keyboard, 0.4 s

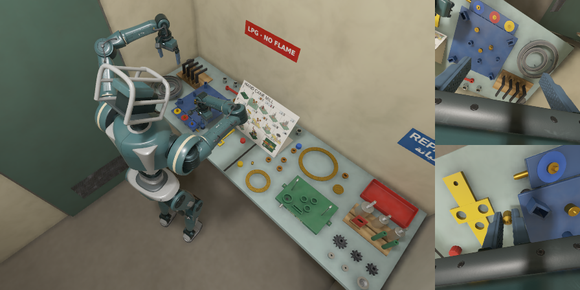R -101 1205 983, 1 100 0, -62 1 78, 15. L -282 868 1168, 0 100 0, -85 0 52, 110. Base. Camera 2153, -1 83 56, 100 2 0

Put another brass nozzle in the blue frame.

R> a30 r15 w87 q34 x5
